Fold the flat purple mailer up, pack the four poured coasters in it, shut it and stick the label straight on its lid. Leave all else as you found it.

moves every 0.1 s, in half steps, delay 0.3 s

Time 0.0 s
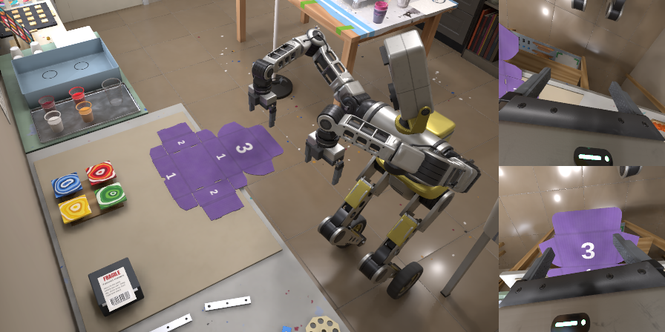C546 R514769570500600500561500421110e563718623 L559748481500600500561500421110e621706446

hold
R500496500 L500496500
R500482500e500482500 L500482500e500482500
R500466500e500464500 L500466500e500464500
R500454500e500456500 L500454500e500456502
R500450500e500456498 L500450500e500456502
R500450500e500456498 L500450500e500456502
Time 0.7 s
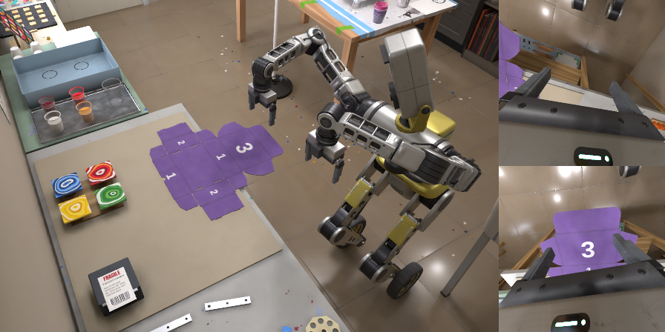C546 R514767570500600500561500421110e563717623 L559746481500600500561500421110e621705446

R500458500e500458500 L500458500e500458500
R500462500e500460500 L500462500e500460500
R500466500e500462500 L500464500e500462498
R500474500e500466502 L500474500e499464496
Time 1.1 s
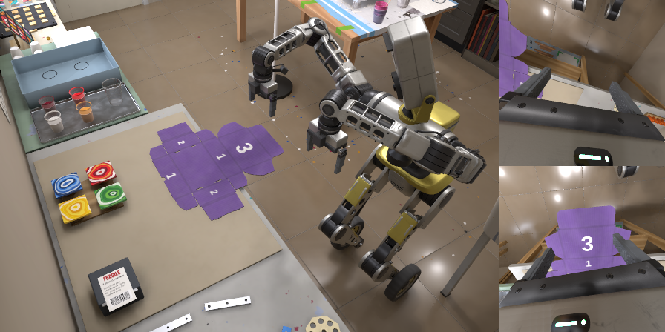C546 R514755570500600500561500421110e563707623 L559734481500600500561500421110e621695447

L500490500
hold
R500500500
hold
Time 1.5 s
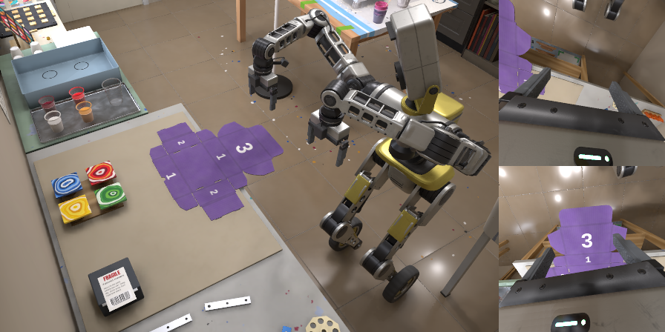C546 R514748570500600500561500421110e563698623 L559727481500600500561500421110e621686446

hold
hold
R498502500
R493506496497500503500
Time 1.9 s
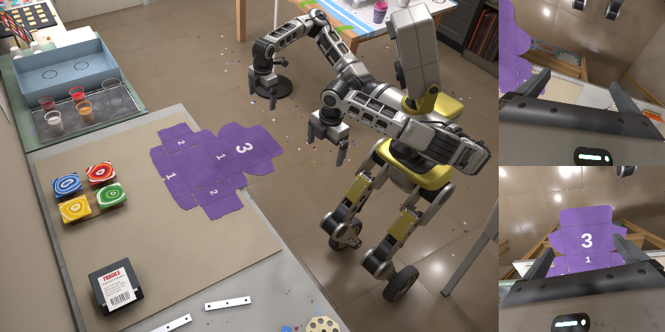C546 R514748570500600500561500421110e563698623 L559727481500600500561500421110e621686446

R485510494492500506500
R480514491489500510500
R472518487486500513500e499520510
R466522481482500514500e499524512
R459524475479500517500
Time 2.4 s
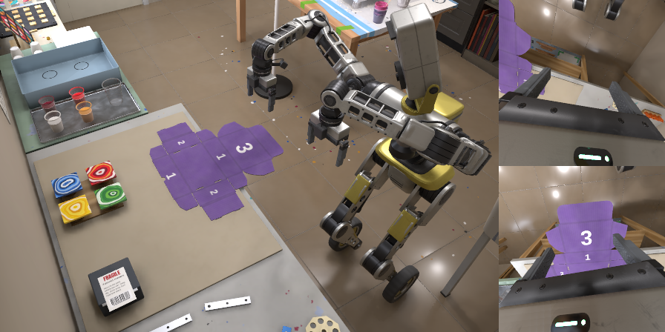C546 R512750570497600496561499421110e563700624 L559727481500600500561500421110e621686446

R455526468476498521500
R453526459473496524500
R451522450470494528500e491548510
R450518438470492529500e484552504
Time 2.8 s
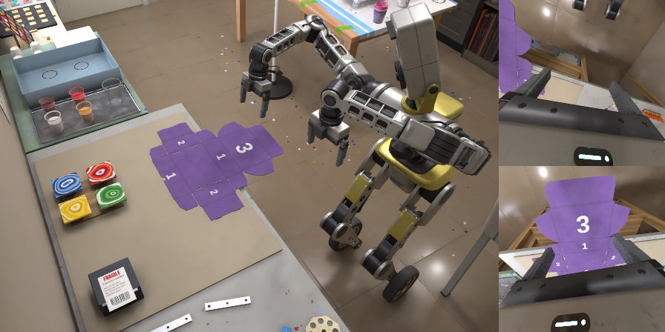C546 R505754566487598484561496421110e562705626 L559727481500600500561500421110e621686446

R451512424467490531500e480556499
R457502411462488534500e477560494
R464490398461484538500e474556487
R476478382459478539500
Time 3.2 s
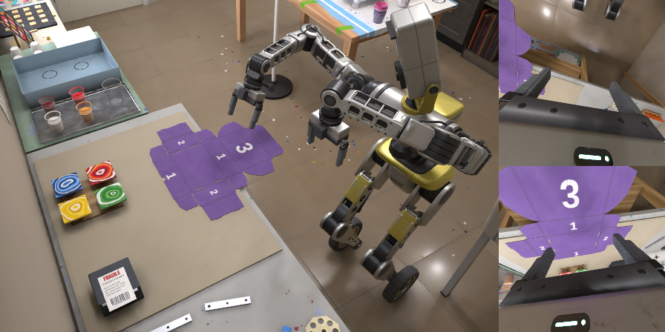C546 R494759555469588463566491425110e560716628 L559727481500600500561500421110e621686446

R491464372457474541500e465554475
R506448365458472545500e461548465
R517432362459468556500e458542454
R522420367465464572500e455538443
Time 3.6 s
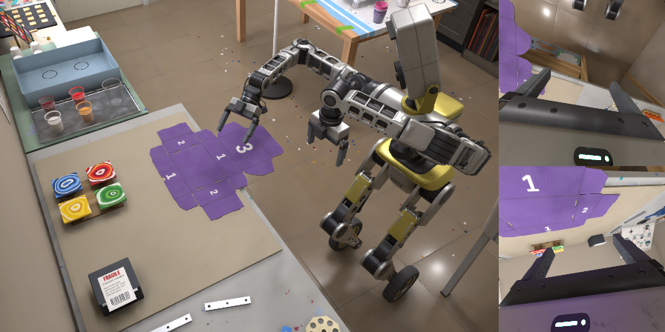C546 R486758532455562436577491437110e553729625 L559727481500600500561500421110e621686446

R518422383476468587500e454528437
R516430399485474597500
R524442407495476602500
R535454412500478605500
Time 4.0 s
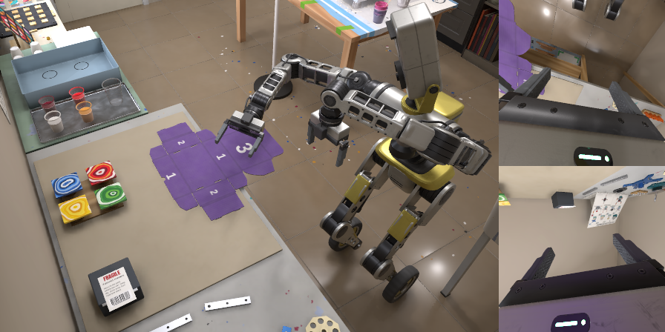C546 R489744502457520412590512459110e544739615 L559727481500600500561500421110e621686446

R551462412501476608500
R571478415504474606500
R585494418504470606500
R591512426506466605500
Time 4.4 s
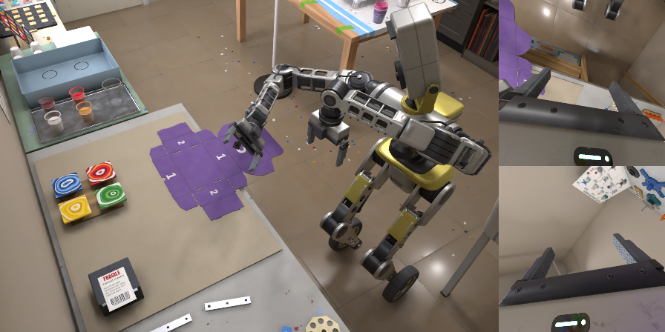C546 R496730478479484404556579475110e535742600 L559727481500600500561500421110e621686446

R592528437507464603500
R590542449507462601500e489462439
R580556461511460596500
R565564473512458590500
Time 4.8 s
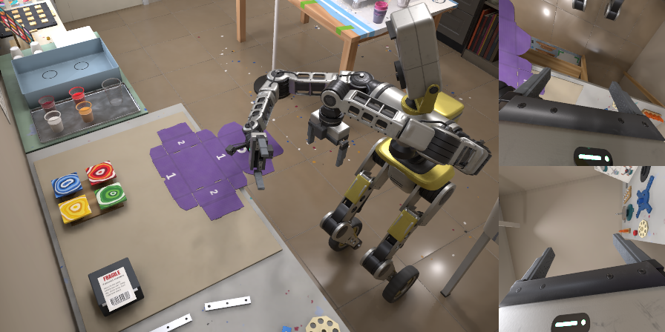C546 R515730460517486402484597483110e529737584 L559727481500600500561500421110e621686446

R547572487513458586500
R530572497515460580500e504458453
R515566506519462573500e507452456
R501558513519466565500e508456461
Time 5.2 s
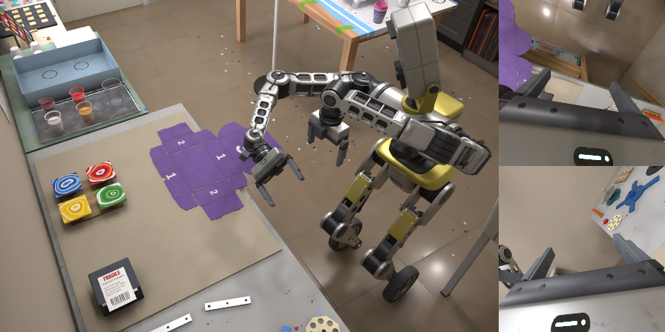C546 R531743452547518413428565475110e527729570 L559727481500600500561500421110e621686446

R487550517518468558500
R480542522518472550500
R478532521518476544500
R477524519515480537500
